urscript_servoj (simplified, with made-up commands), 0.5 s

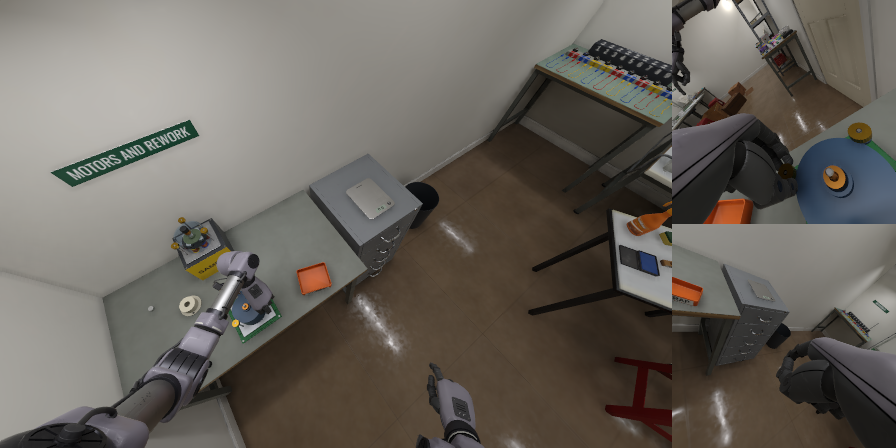R joints -44 -7 134 -1 -53 -7, 231 -250 246, 0 0 -100, 100 0 0, 0, tips 32 78 94, 26 110 121, 5 41 64, -11 37 59, -27 36 54. L joints 4 18 74 47 -101 -126, 307 338 105, -1 1 -100, 52 85 0, 17, tips 14 -31 124, 22 -62 126, 5 -63 125, -11 -40 63, -27 -38 58. Torso joints 702. Base. Camera 223 21 1019, 47 15 -87, 31 -95 0
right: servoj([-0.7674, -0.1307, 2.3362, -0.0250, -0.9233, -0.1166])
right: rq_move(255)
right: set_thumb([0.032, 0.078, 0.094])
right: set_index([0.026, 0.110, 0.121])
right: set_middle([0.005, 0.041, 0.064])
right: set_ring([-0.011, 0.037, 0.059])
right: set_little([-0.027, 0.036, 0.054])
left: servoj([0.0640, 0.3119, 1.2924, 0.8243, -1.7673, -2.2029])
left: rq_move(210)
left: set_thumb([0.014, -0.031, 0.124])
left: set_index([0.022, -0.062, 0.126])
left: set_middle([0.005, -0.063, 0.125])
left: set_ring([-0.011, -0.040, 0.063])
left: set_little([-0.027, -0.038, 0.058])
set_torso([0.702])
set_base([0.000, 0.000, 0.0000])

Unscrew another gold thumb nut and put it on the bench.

right: servoj([-0.7666, -0.1317, 2.3361, -0.0268, -0.9233, -0.1171])
right: set_index([0.027, 0.110, 0.121])
right: set_middle([0.005, 0.040, 0.064])
right: set_ring([-0.011, 0.038, 0.058])
left: servoj([-0.2862, 0.4501, 1.6097, 1.0711, -1.0312, -1.2463])
left: rq_move(250)
left: set_thumb([0.017, -0.048, 0.119])
left: set_index([0.021, -0.051, 0.122])
left: set_middle([0.005, -0.056, 0.122])
left: set_ring([-0.011, -0.041, 0.059])
left: set_little([-0.027, -0.038, 0.055])
set_base([0.000, 0.000, -0.0002])
